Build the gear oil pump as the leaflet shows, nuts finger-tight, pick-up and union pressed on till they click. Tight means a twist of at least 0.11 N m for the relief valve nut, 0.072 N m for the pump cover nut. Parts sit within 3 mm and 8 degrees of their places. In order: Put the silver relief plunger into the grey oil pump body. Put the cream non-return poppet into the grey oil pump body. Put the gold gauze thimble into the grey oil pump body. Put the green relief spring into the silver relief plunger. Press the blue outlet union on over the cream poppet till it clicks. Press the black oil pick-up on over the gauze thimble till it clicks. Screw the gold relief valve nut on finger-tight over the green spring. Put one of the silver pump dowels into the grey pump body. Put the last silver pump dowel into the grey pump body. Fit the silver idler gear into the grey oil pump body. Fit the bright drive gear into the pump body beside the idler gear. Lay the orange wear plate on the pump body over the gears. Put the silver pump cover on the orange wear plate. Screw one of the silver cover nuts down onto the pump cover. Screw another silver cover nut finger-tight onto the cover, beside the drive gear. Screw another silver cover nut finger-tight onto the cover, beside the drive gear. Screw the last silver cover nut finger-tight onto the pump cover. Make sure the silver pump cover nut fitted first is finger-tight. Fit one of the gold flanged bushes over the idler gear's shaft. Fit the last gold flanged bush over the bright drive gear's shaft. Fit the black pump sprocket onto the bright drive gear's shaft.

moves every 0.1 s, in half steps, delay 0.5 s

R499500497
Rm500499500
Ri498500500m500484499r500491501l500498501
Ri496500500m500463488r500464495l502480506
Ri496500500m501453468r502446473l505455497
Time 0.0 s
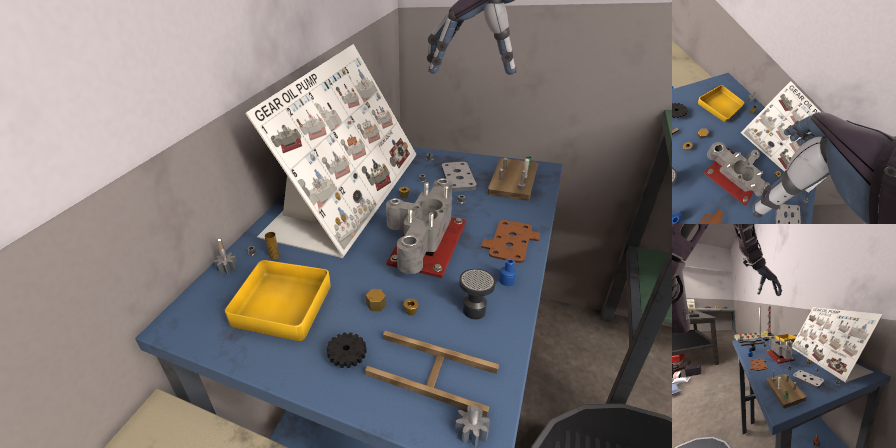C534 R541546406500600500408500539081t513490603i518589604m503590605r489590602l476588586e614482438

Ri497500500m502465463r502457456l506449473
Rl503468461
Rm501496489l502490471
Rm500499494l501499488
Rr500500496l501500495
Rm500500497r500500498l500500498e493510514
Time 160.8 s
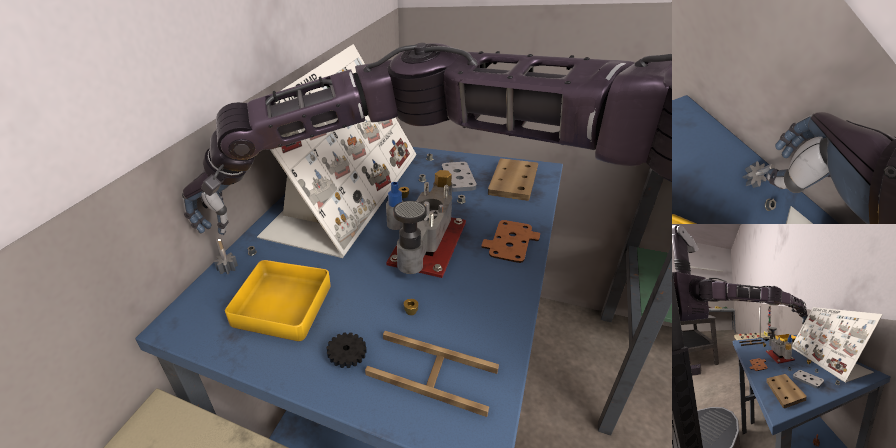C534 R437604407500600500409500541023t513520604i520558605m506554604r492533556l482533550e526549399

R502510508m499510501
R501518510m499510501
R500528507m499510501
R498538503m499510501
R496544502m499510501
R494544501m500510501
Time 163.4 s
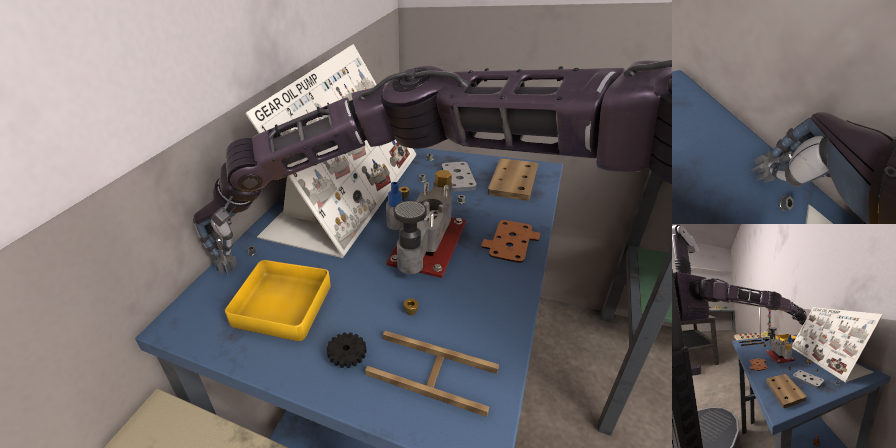C534 R437618408500600500409500542005t513528605i520546606m505545606r492533556l482533550e524555396

Ri500498500r500500498
Rr500500498l500500498
hold
hold
Rr500501499l500501499
hold
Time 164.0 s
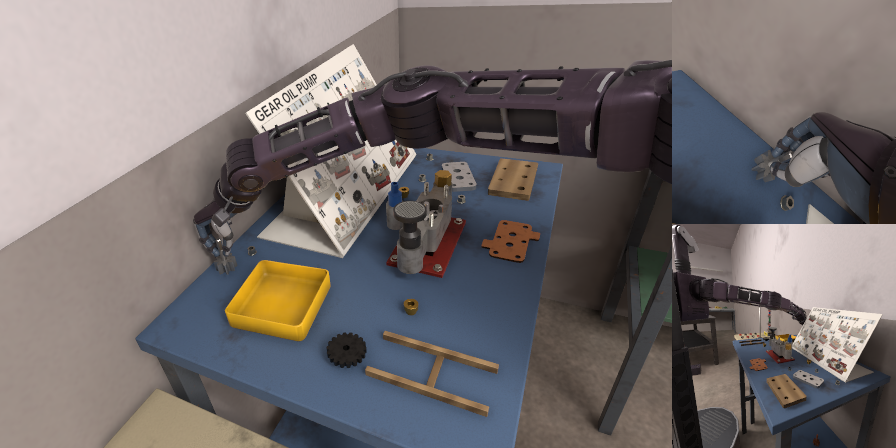C534 R437618408500600500409500542003t513529604i520545605m505545605r492533552l483533547e524555397

hold
hold
Rm500497498r499501499l500501499
hold
R504496498
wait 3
R501490498
R502482497
R502460497
R506438494500498500500e512466515
R515418484500494500500t500505499
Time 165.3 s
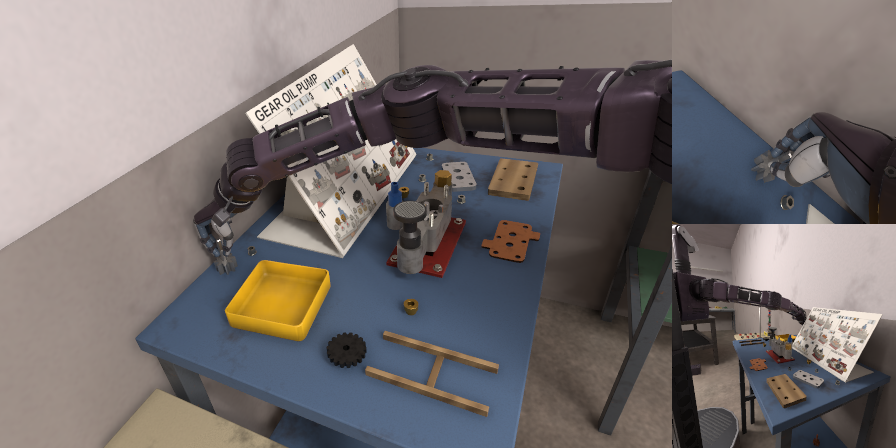C534 R437618408500600500409500542003t513529604i520545605m505545605r491535549l482535544e524555397

R529408467500488500500t500506498r500501499
R550404442500478500500t500507498i499498499m499497498
R567404420500468500500i499497499m499496498r500501498l500500499
R578406408500462500500
R580412404498462499500i499496499m500496499
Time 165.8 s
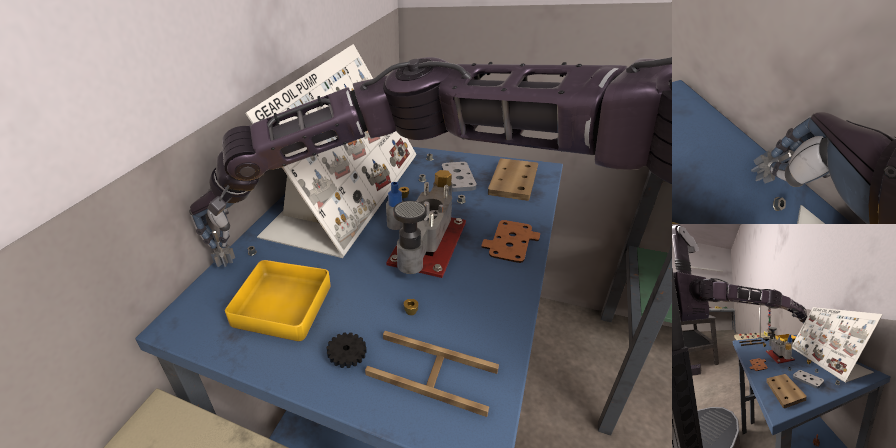C534 R437611408500600500409500541003t513529604i520545605m505545605r491535549l482535544e525552398

R574430410499464497500
R566452419499468497500
R545474443499478497500
R525488469498488499500
R512496486498494499500
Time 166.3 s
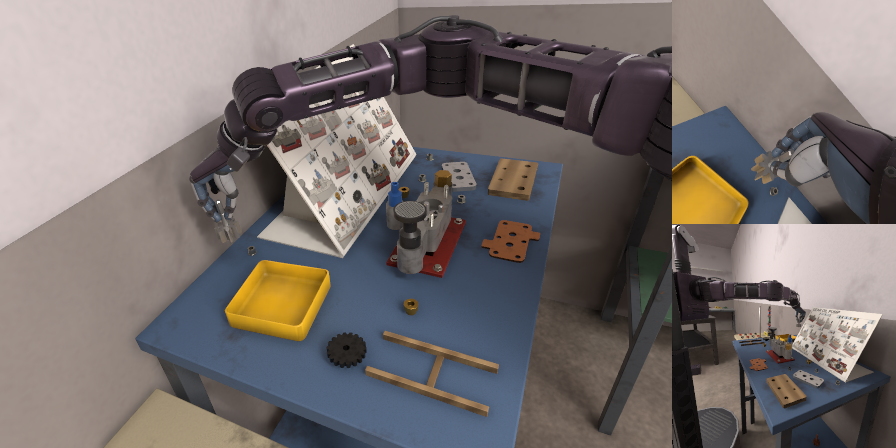C534 R450588393499600500402499522002t513530604i520545605m505544604r491536548l482535544e537543409

hold
hold
hold
hold
hold
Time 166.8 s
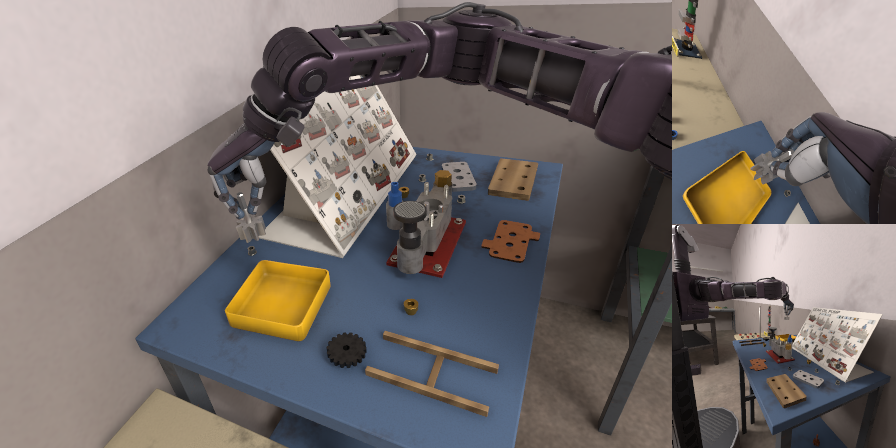C534 R463577377499600500400499500002t513530604i520545605m505544605r491536548l482535543e543542413

R499500497
hold
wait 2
B498499497
B492497486
B483495471
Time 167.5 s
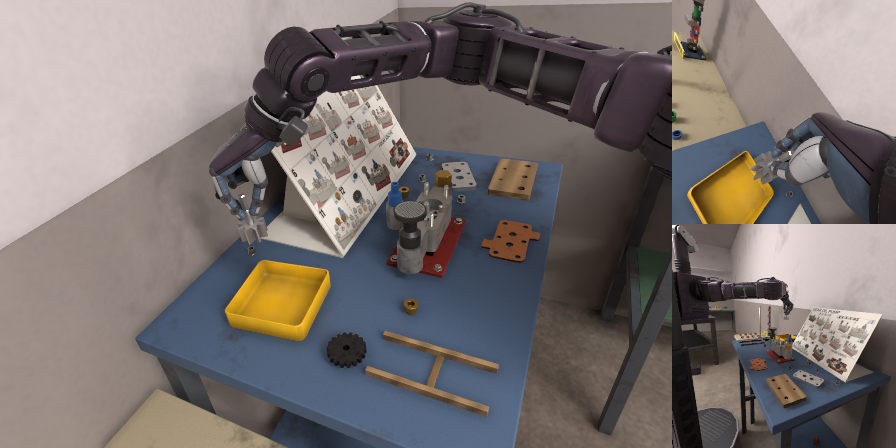C534 R463577377500600500400500499002t513530604i520545605m505544605r491536548l482535543e543542413

B475492457
B468490445
B462489436
B458488429
B457488427
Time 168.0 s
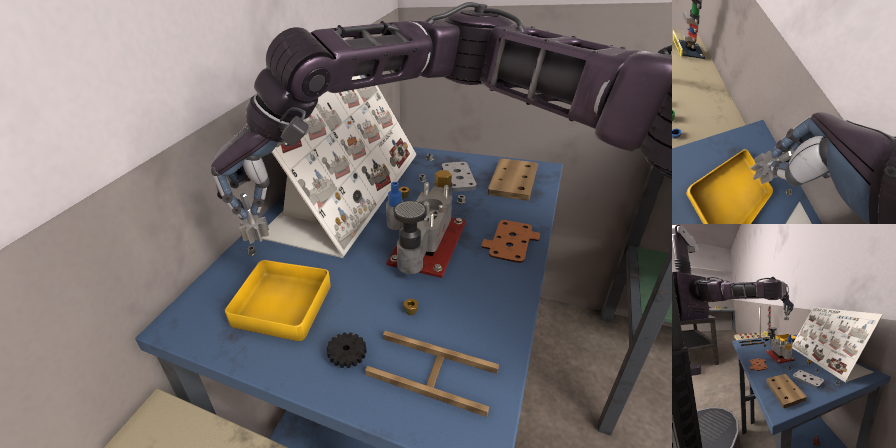C534 R464578379500600500400500500002t513530604i520545605m505544605r491536548l482535543e546542415

B458488428
Rt499507498i499496498l500501499 B460489432
B465490439
B472491451
B479493464
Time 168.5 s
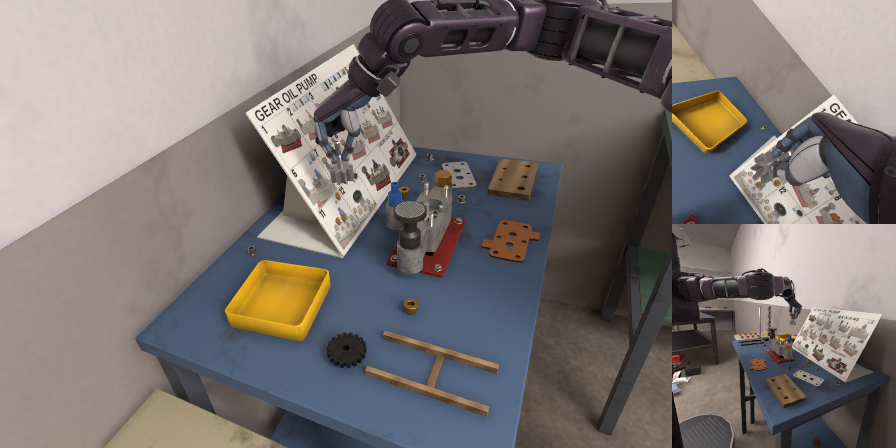C534 R499578417500600500402500521002t513530604i520545605m505544605r491536548l482535543e586542435

B487496479
R495500497501500498500
hold
hold
hold
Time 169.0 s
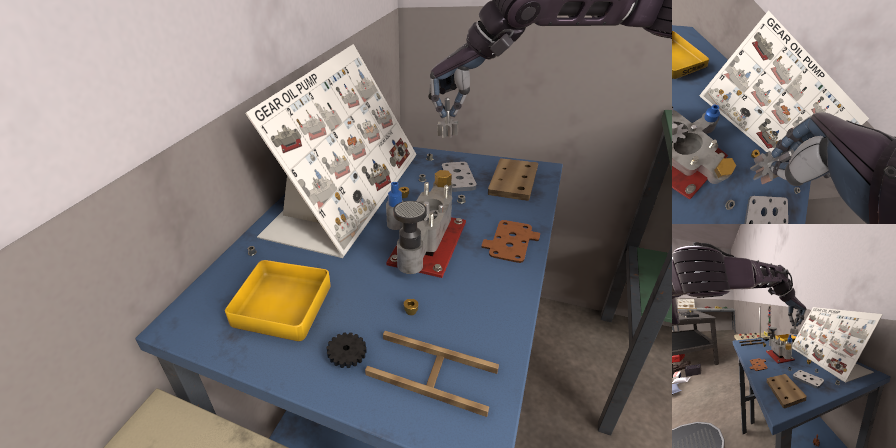C534 R546577449499600500410499543001t513530604i520545605m505544605r491536547l481536543e633542446

hold
hold
hold
hold
R499498483500496500500
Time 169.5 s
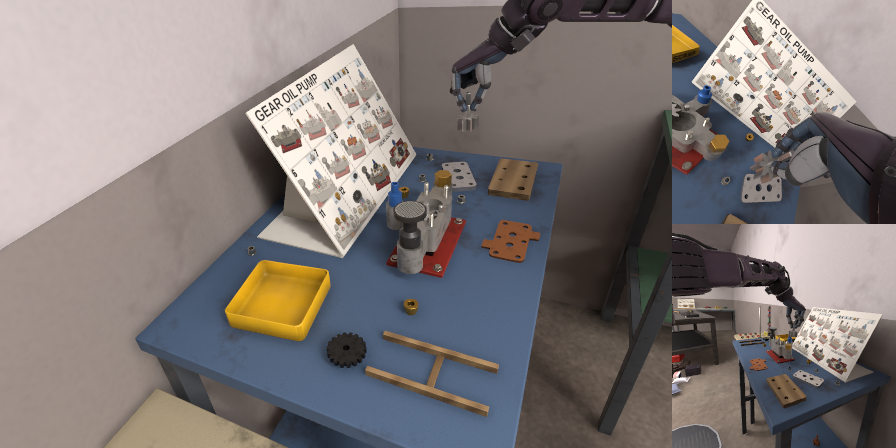C534 R553578453500600500411500547001t513530604i520545605m505544605r491536547l481536543e641542447

R499498461500492500500
R492498418500482500500
R476498384500472500500
R445502377500466500500
R415514389498466499500
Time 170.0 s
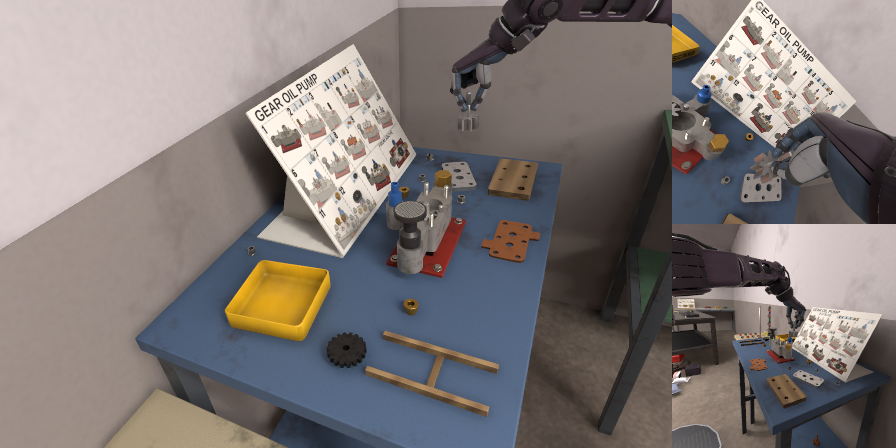C534 R553578453500600500412500547001t513530604i520545605m505544605r491536547l481536543e641542447

R409538420498472499500e407496481
R423560446500478500500
R454568475499488502500
R483568489
R498552499
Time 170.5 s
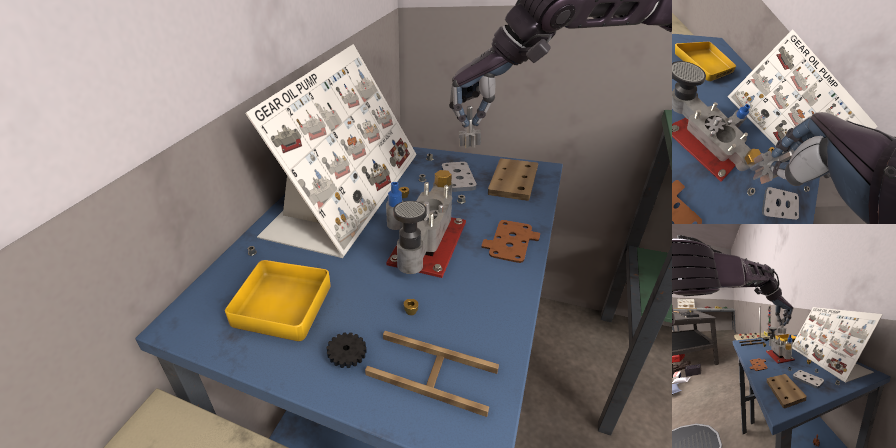C534 R548578433500600501405500530001t513530604i520545605m505544605r491536547l481536543e634542446

R503530499
R501510498502500501500
hold
hold
hold
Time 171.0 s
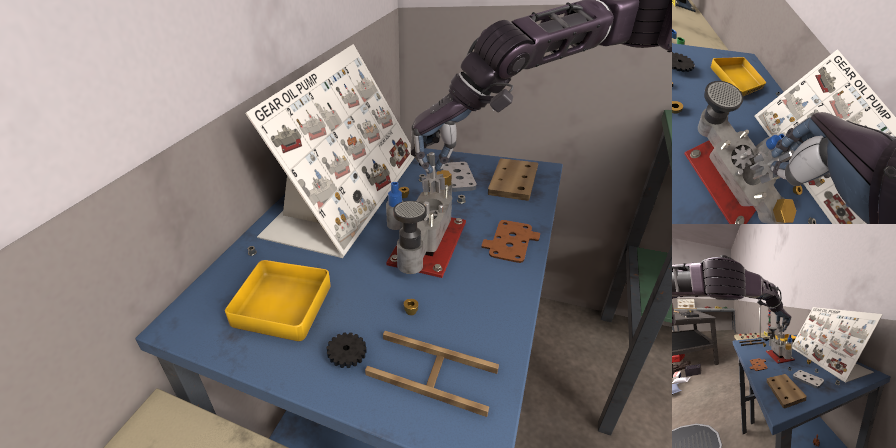C534 R532592420501600499401501515001t513530604i520545605m505544605r491536547l481536543e618544443

hold
hold
hold
R504496498
hold
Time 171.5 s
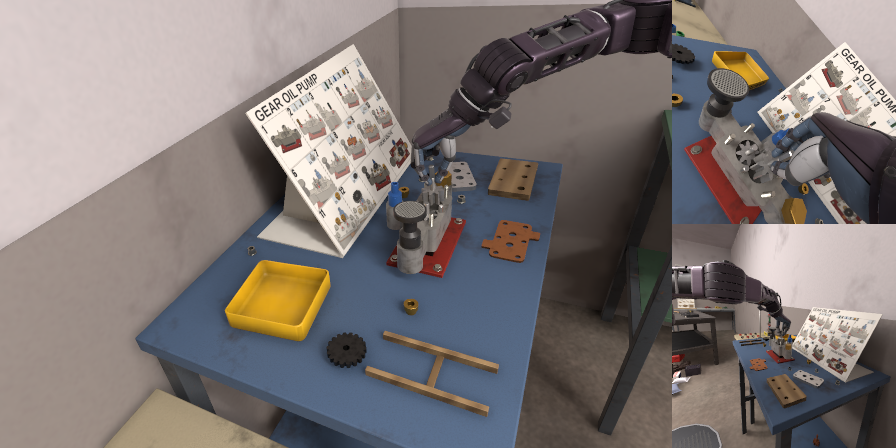C534 R532596421500600500401500515001t513530604i520545605m505544605r491536547l481536543e618546443

hold
R501498498
hold
R499498497501494503500
R499498497501486506500
R501498498502478508500
R501498498502476508500
R501498498502480508500
Ri499497499m500495498
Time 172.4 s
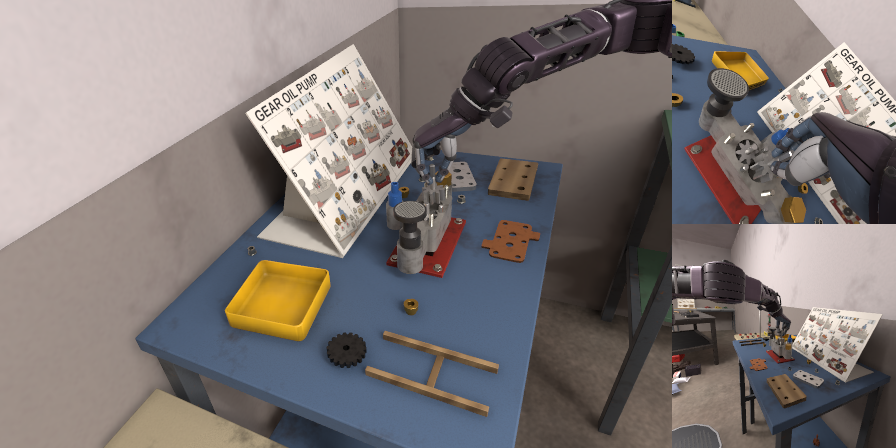C534 R532596421500600500401500515001t513530604i520545605m505544605r491536547l481536543e618546443

hold
hold
Rt501507498i499495499m500497498
R502498497
R502500497
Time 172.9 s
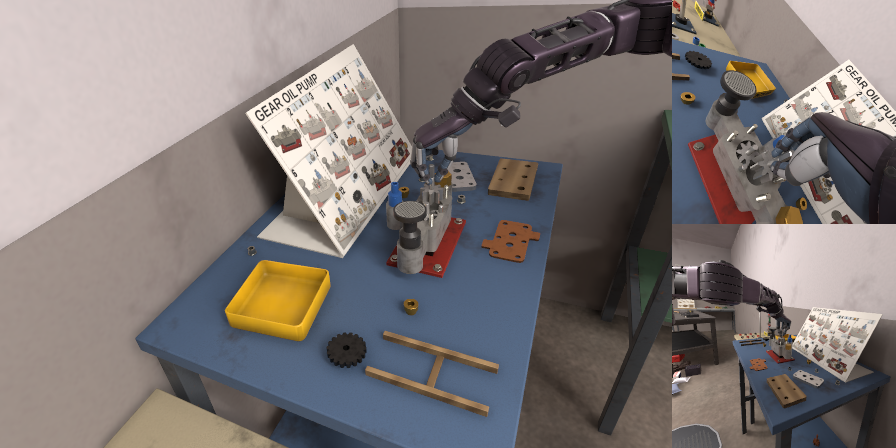C534 R532596421494600501400494498001t513530604i520545605m505544605r491536547l481536543e621547444

hold
hold
hold
R501498496504498498500
R500500493508498496500
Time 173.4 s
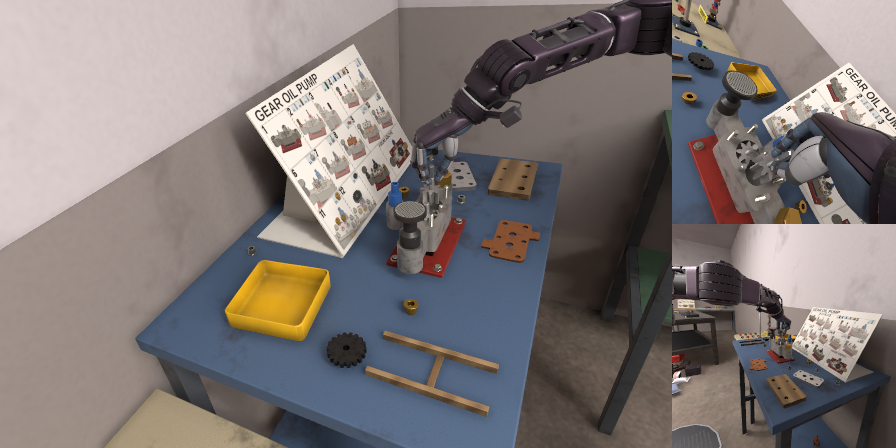C534 R532596421493600501400493497001t513530604i520545606m505544605r491536547l481536543e621547444

R500500493511498495500
R500500493512496496500
R500500493512496496500
R498502492512496496500
R499504494509498497500
R501506496507498497500t499508498i499495498
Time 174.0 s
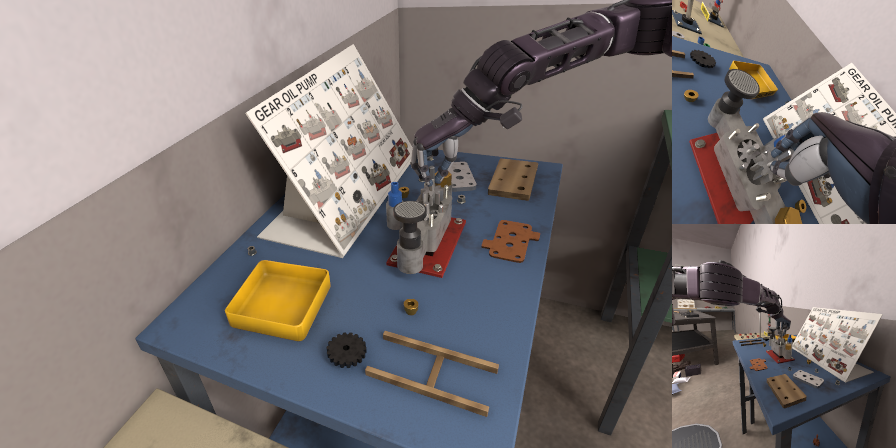C534 R532596421495600503400495496001t513530604i520545606m505544605r491536547l481536543e620547443

R501506496
R498504492
R500502493493500503500t501508497m500495498
R503500499486500507500
R507502507482500509500
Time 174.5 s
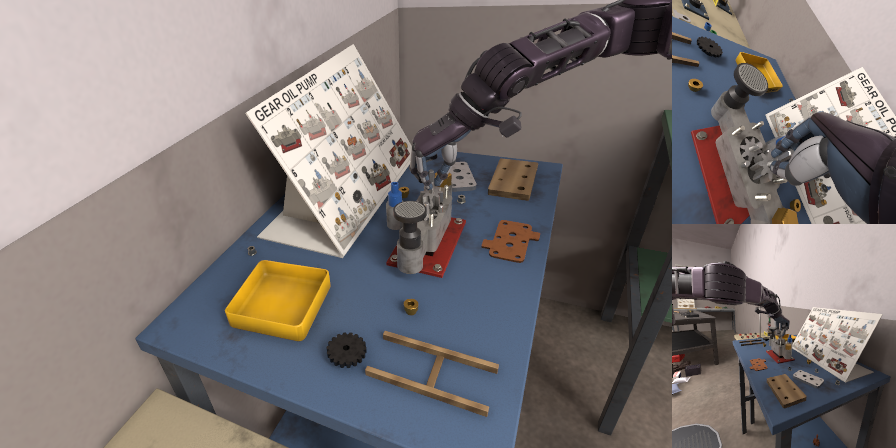C534 R532597420498599512400499493001t513530604i520545606m505544605r491536547l481536543e617546442

R508504510479500510500
R506504509482500509500
R505506503489500505500
R501506498e502494501
R501508496e500496500
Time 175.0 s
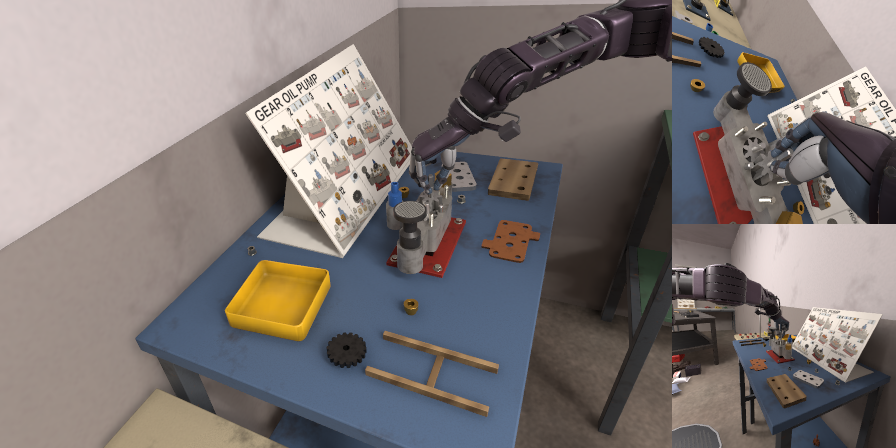C534 R531599419497600509400498493001t513531604i521545606m505544605r491536547l481536543e618547443

R501508496
R502508497
R501508498
R501508498
R502506497
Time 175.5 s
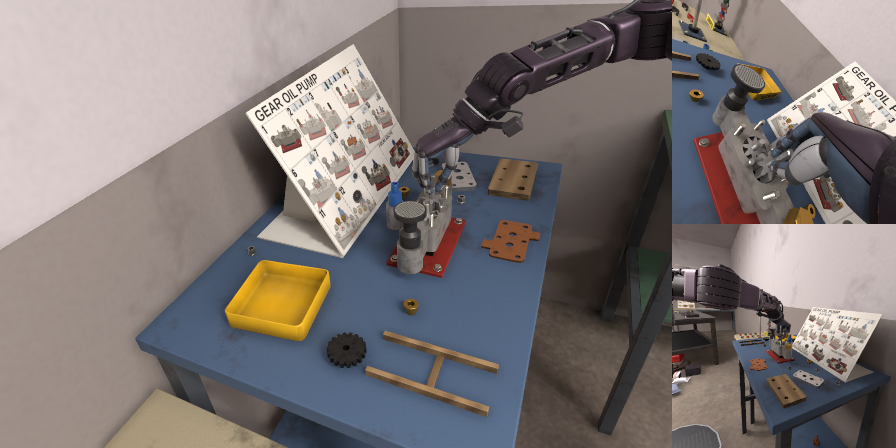C534 R532601421491600497401491493001t514530604i521545606m505544605r491536547l481536543e622549444

R502502497
hold
hold
Rt500507498i499496498m499497498
Rt500503499i499498499m500499499
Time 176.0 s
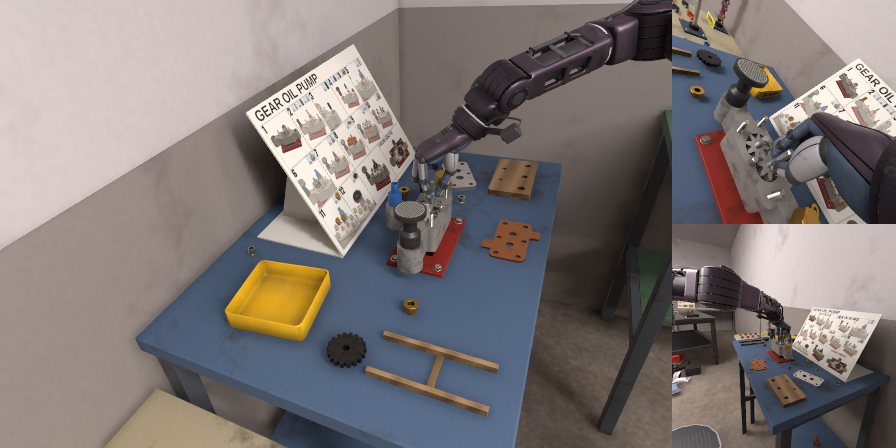C534 R532603421491600498401491494001t514530604i521545606m505544605r491536547l481536543e622549444

Rt500499500i500501500m500501500
Rt500497500i500503500m501503500
Rt500495500i500505500m500505500
Rt500492500i500510500m500511500r500500501l500499503
Rt499496500i499508500m500511500r500497503
Rt499499500i499504500m500506500r500498505
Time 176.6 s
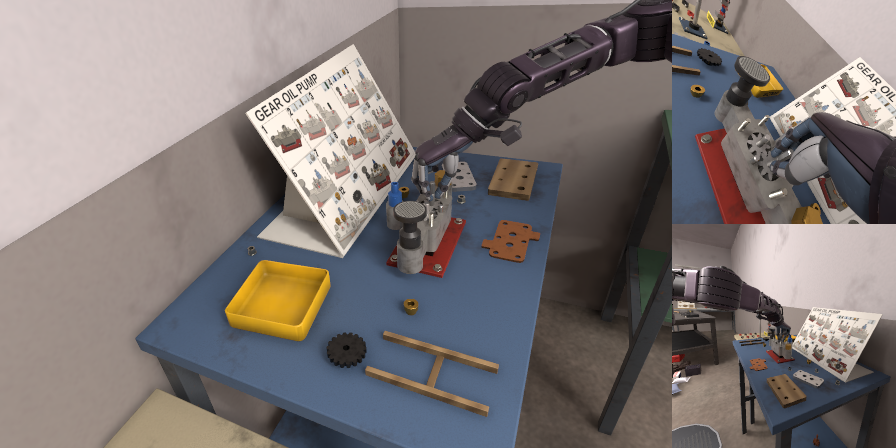C534 R532604421491600498401491494001t514530604i521545605m505544605r491536547l481536543e622550444

Rm500501500r500499503l501498504
Rr500500502
Rm500499500r500500502l500500502
R501486498l500500501
R501470498r500500502l500500501
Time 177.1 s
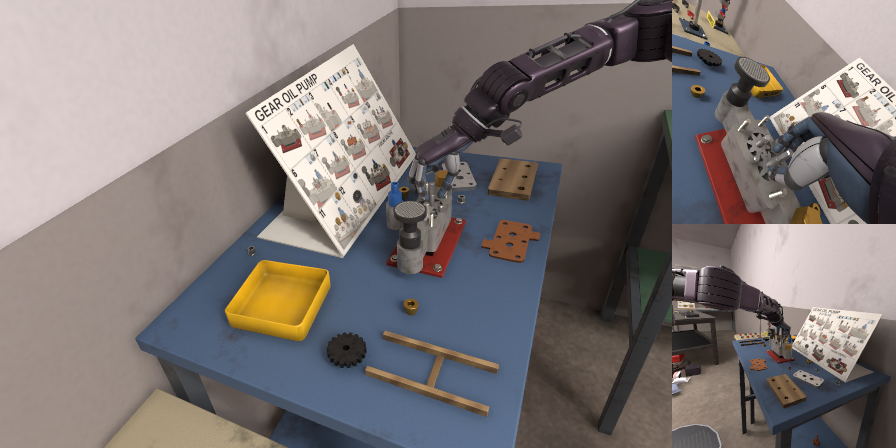C534 R532604421491600498401491493019t513523604i521554605m505554605r491535549l481535545e622550444

R502452497500498500500r500500502
R507442497500496500500l501500501
R522454496501482498500
R540476490504466498500r500500501
R559500487504448498500
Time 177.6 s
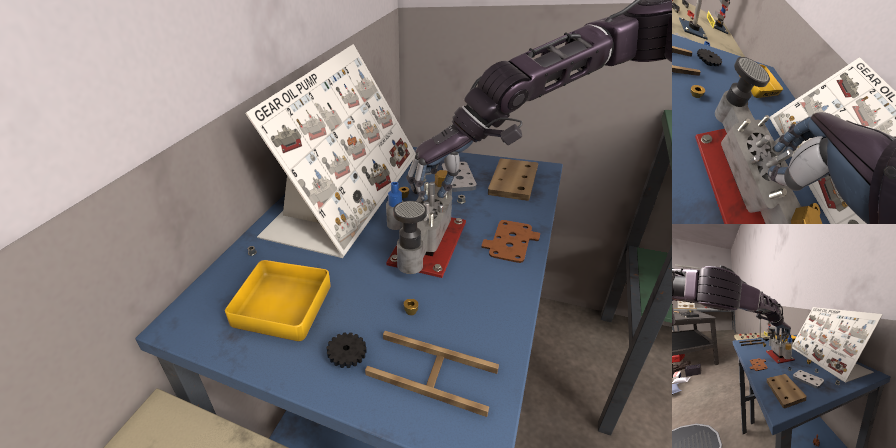C534 R532603421491600498401491493018t513524604i520555605m505555605r491534553l481533548e622549444

R572514485503436495500
R579536485503430495500
R580558484503428495500
R580576484503426495500
R578582484503430495500
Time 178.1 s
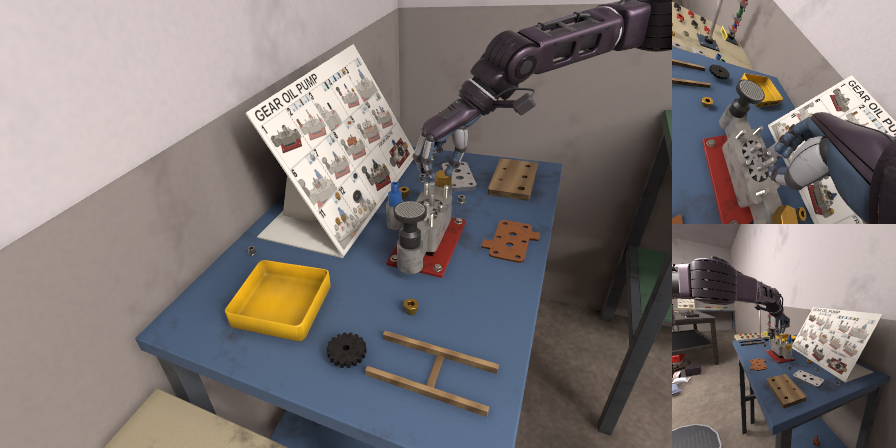C534 R536593420492600498402492482018t513524604i520555605m505555605r491534555l482533550e626546445

R565580485503440495500
R551574488502454497500e498514499
R530552491502472497500
R515530496501488498500
R504512498
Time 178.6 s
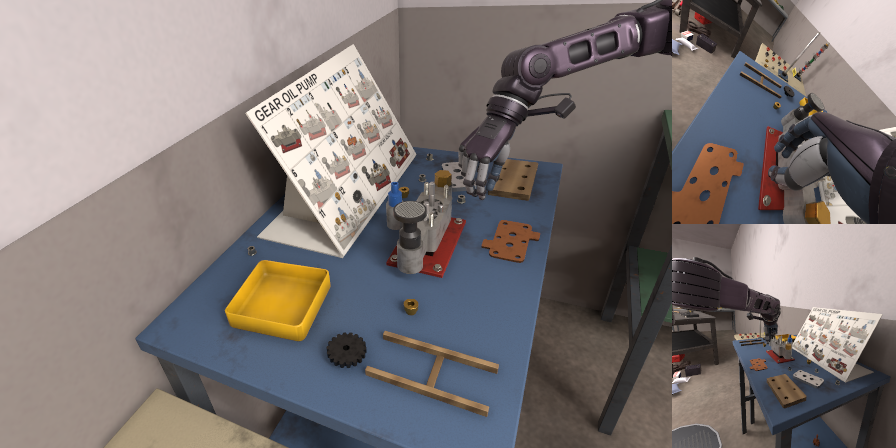C534 R556603417497600498429497430018t513524604i520555605m506555605r492534556l482533550e636550446

R501504498
hold
hold
hold
hold
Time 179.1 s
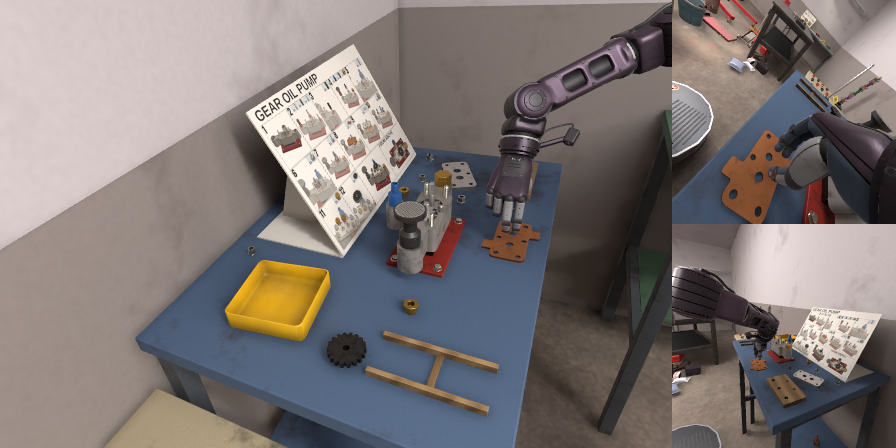C534 R567619415500600500457500410018t513524604i520555605m506555605r492534556l482533550e636553446

hold
R498498499
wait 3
Ri500501500
Rt500494502i500508502m499495497
Rt500482502i498520502m499485484
Rt500472500i496528499m499482470
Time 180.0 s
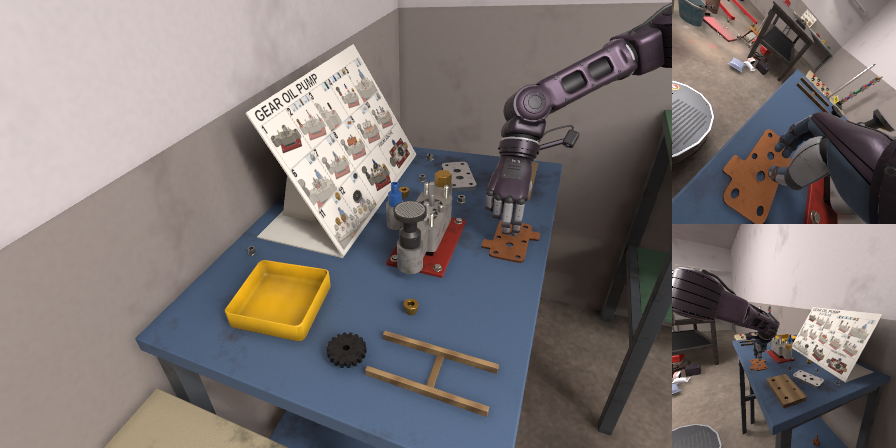C534 R566619415500600500457500410018t513524604i520555605m506555605r492534556l482533550e635554446

Rt500472497i493525496m499490466
Rm500496477
Ri497507498m501500488
Rm501499495
Rm501500497
hold
Rt501507500i500491500
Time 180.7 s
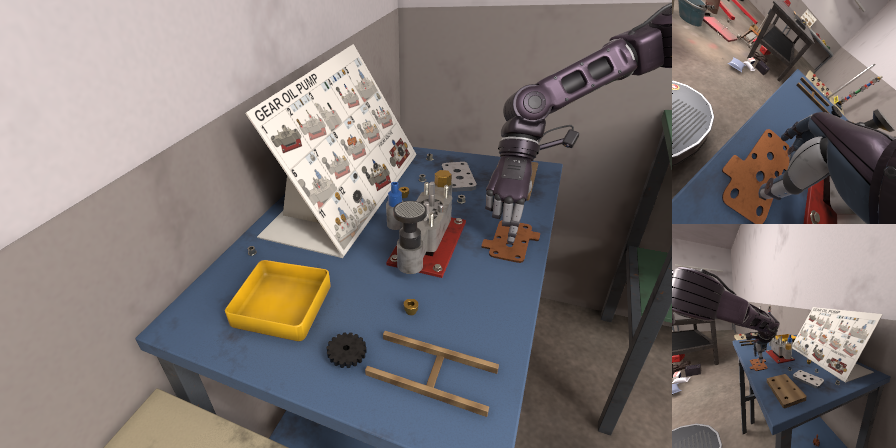C534 R566619415500600500457500410048t512499605i516582606m504537576r492534556l482533550e635554446

Rt501514496i500488497
Rt500517489i500487492
Rt500514488i500488487
Rt500511491i500490490
Rt501510496i501490495
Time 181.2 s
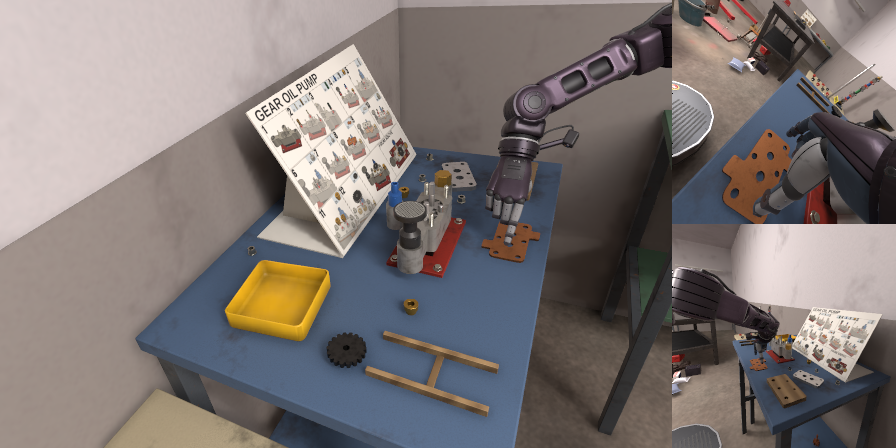C534 R566619415500600500457500410060t512490603i513589604m505537563r492534556l482533550e635554446

Rt501508499i501490499
Ri500495500
Rt500501500i501495500
Ri501497500
Rt500501500
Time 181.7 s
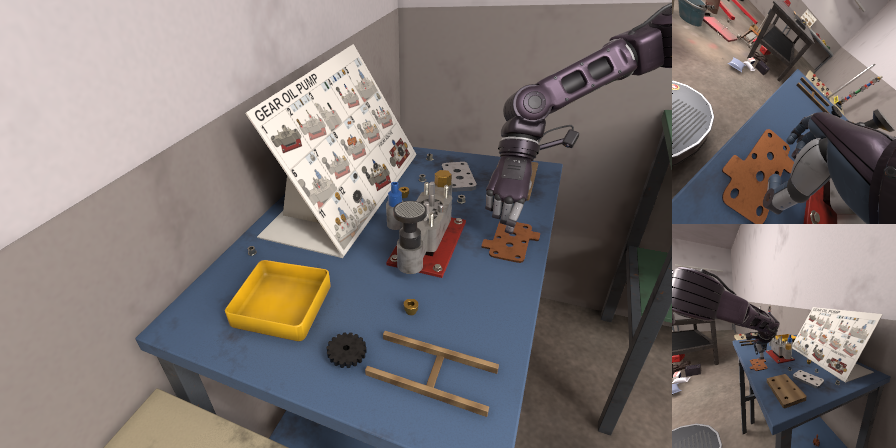C534 R566619415500600500457500410027t513512591i513567592m505537563r492534556l482533550e635554446

Rt500503500
Rt500501500
Rt500504499i500495499m500500499r500500499
Rt500502500i499500500r501500500
Rt500504499i500497499r500500499
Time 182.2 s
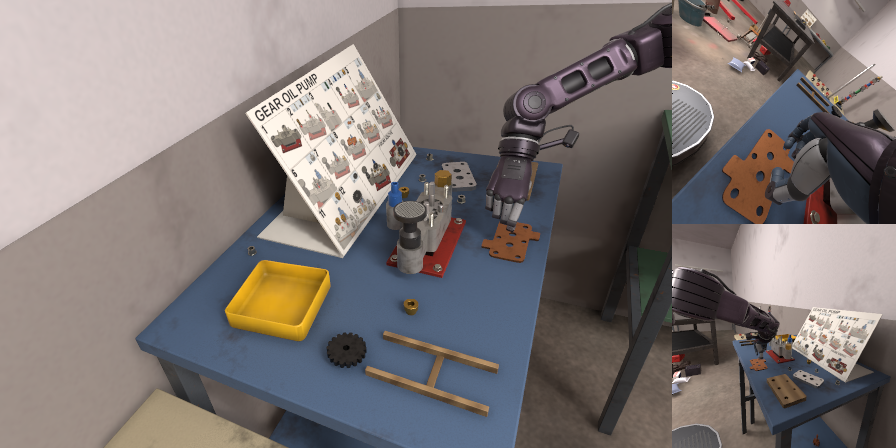C534 R566619415500600500457500410017t514518591i515558591m505537563r492534556l482533550e635554446

Rt500501500i499502500r500500501
Ri500501500m500500501
R501502498
R498510499502498501500t500499500
R498518499
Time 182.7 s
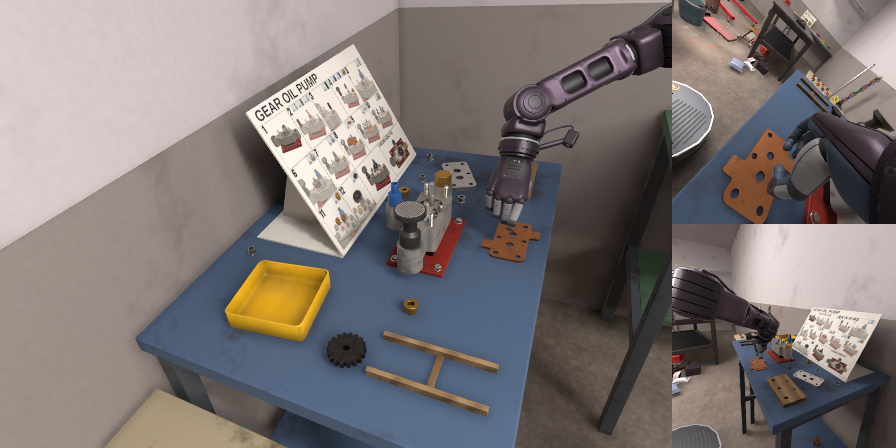C534 R566619415500600500457500410012t514522590i514555591m505537562r492534555l482533550e635554446

R499528497
R499532497
R501532498
R501526498
R499518497
R499512497
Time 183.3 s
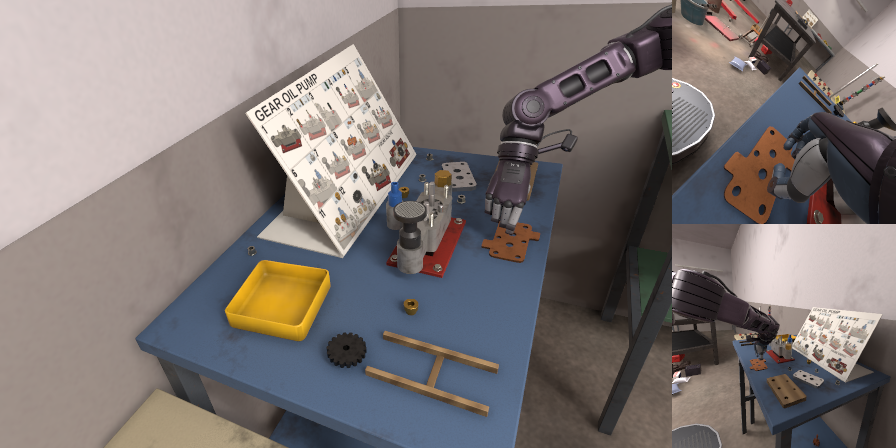C534 R566622415499600500457500410012t514522590i514556591m505537563r492534556l482533550e635554446

R499508497
Ri500501501
hold
hold
Ri500496501
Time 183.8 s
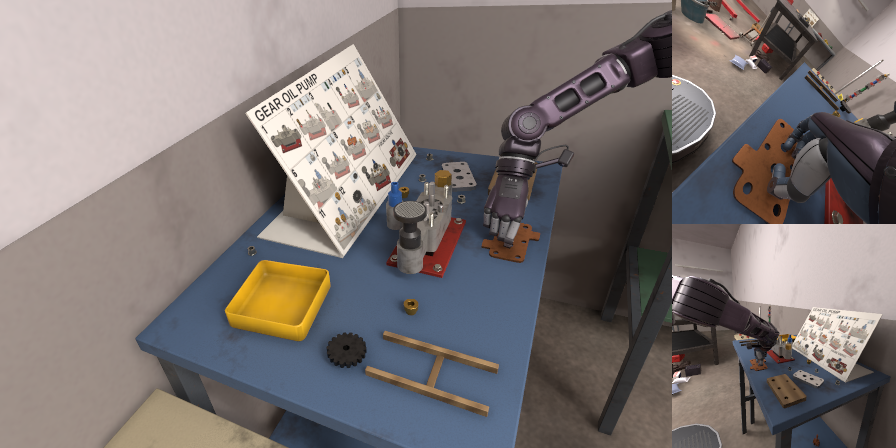C534 R566629415499600500458500409012t514522590i515556591m505537563r492534556l482533550e633557445

R501506498
hold
Rt500501500i500499500r500500499
Rt501504499i501497498m500500498r500500498l500500499
Rt501508498i501494497m500500497r500500497l500500498
Rt500508498i501492497
Rt500508498i501492497m500500497r500500498l501500498
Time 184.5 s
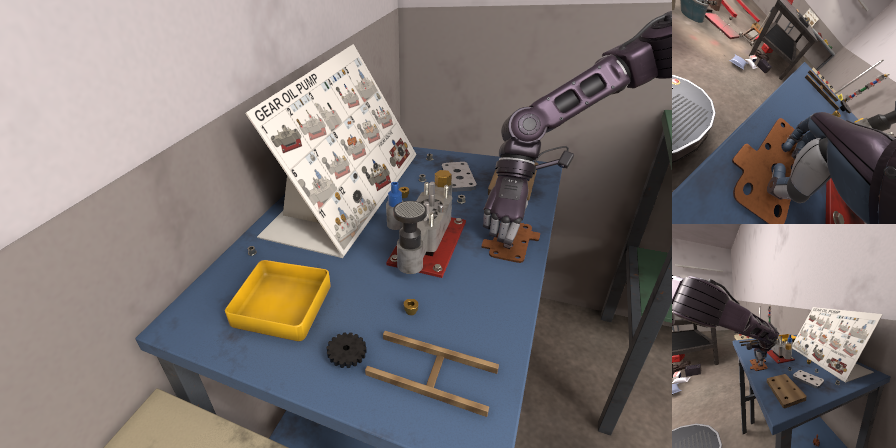C534 R566629415499600500457500410011t514522590i515554591m505537563r492534556l482533550e633557445

R498506499m500500497r500500498l501500498
Rr500500498
Rm500500497r500500498l500500498
hold
Rm500500498r500500498l500500498
Rm500500498r500500498
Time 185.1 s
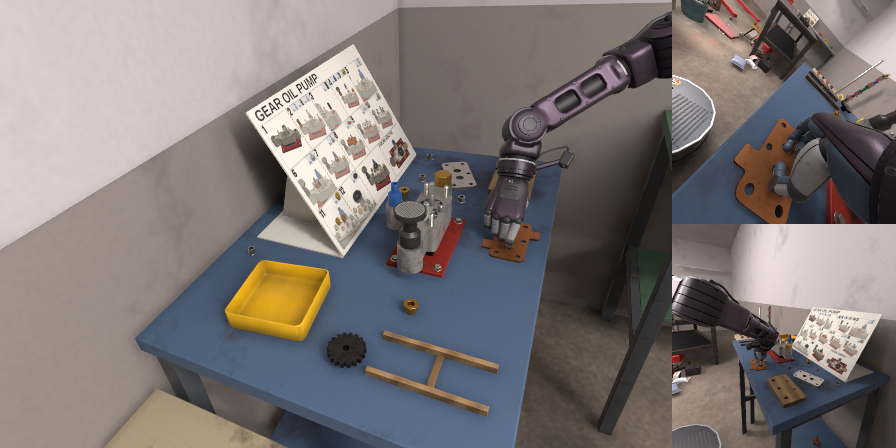C534 R566629415499600500458500409008t514524590i515553591m505537559r492534553l483533547e633557445

hold
R498504499
R500494500m500501498r500501499l500501499
R501478498
R501456498t501506497i501494497
R503444502t501507497i501493497r499501499l500501499
R509456516502506501500i501494497
R517476533500512500500i501493497
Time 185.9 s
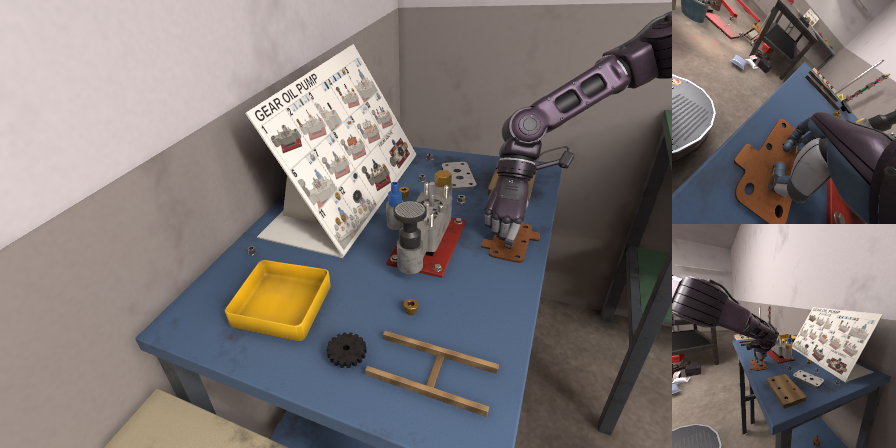C534 R566629415499600500458500409008t514524590i515553591m506537554r492533549l482533544e633557445

R527492554500520500500t500508496r500501499
R536498572500526500500
R541498583500530500500
R543498586500532500500r500501500
R542498585500532500500
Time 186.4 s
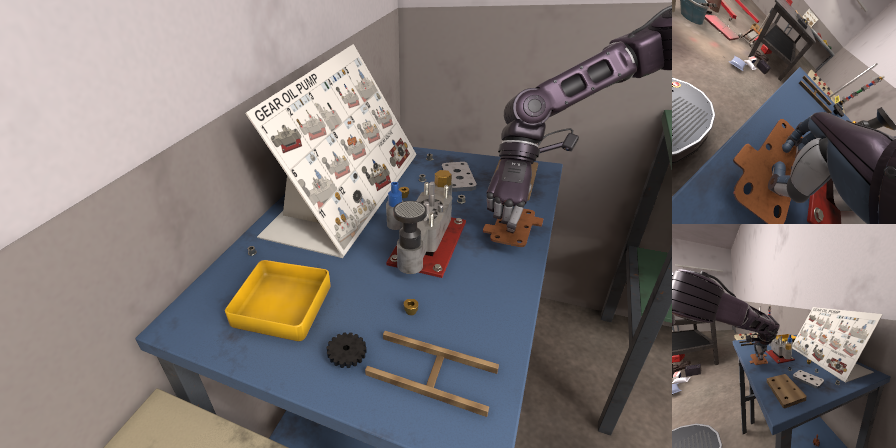C534 R567620416499600501456500410008t514524591i515553591m505538552r491535547l482535543e637554446

R542498588500532500500
R542498588501532498500
R542498588501532498500
R542498585500532500500
R541498587500532500500
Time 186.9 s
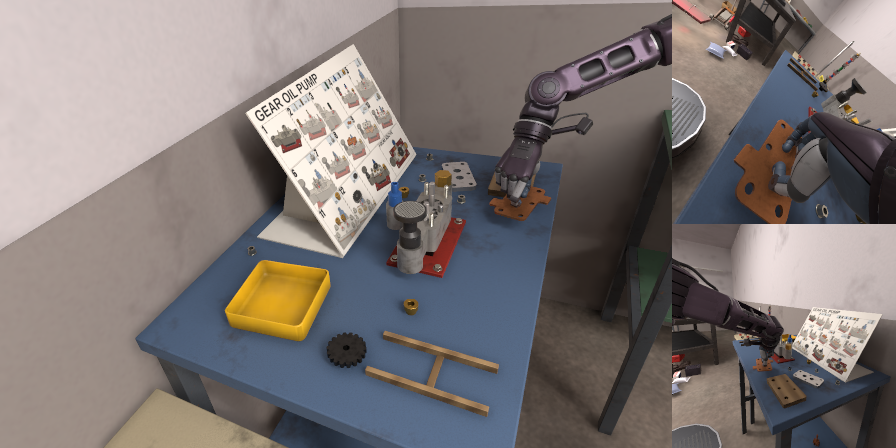C534 R576620434499600500437500422008t514525590i515553592m505538552r492536547l482535542e649551446

R542498585501532498500
R541500580501530498500
R532510567502524501500
R523522549502518501500
R513526528501512498500
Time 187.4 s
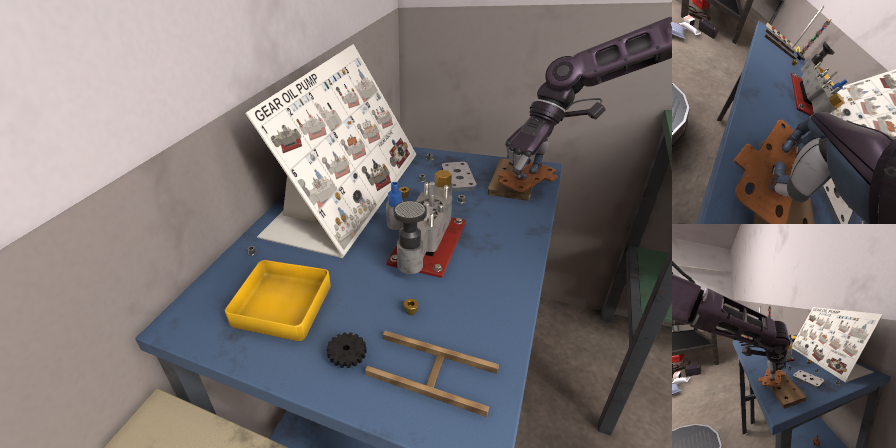C534 R586620457499600500418499443008t514525590i515553592m505538552r492536547l482535542e658548445

R505522511
R502512501
R501504498502500501500
hold
hold
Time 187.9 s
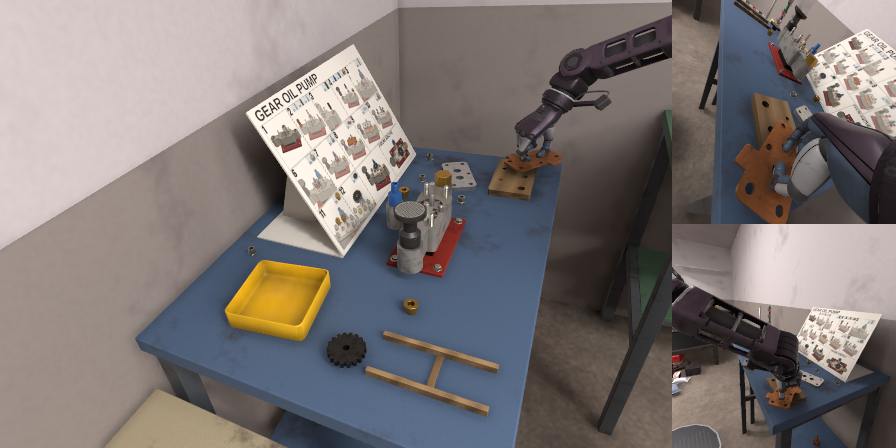C534 R596622476499600500407499463008t514525590i515553592m505538552r492536547l482535542e658549445

Rt501506497i501494497
Rt500502499i500498499
Rt500499500i500501500
Rt500496501i500503500
Rt499496500i499504500
